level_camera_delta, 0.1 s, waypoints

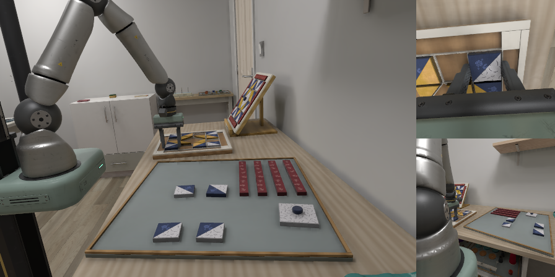R -167 302 1021, 0 100 0, -100 0 -4, 51. Base. Camera 337, -2 27 96, 100 7 0

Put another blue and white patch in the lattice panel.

R500490500501500500504 B500500500
